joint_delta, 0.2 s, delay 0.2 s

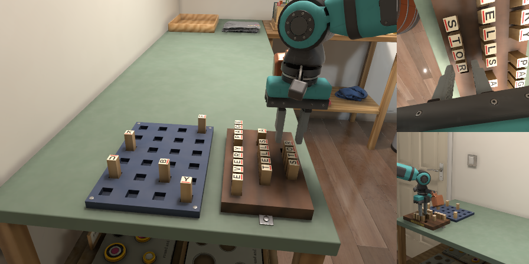R joints -19 3 105 0 71 58, 647 197 59, 0 0 -100, 63 77 0, 30. Camera 299 655 371, 72 -49 -49, -56 -83 1

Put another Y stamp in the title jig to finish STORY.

R423534435499532230501
